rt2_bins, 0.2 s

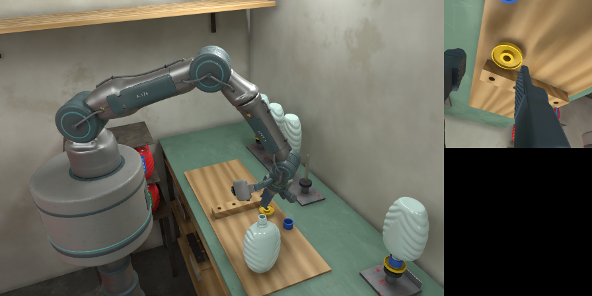R 571 -139 81, -6 43 -90, -99 -17 -1, 70. Base. Camera 103 -1009 867, 29 82 -49, 93 -36 -5

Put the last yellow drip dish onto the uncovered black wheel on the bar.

0 126 129 126 127 128 130 58 128 128 128
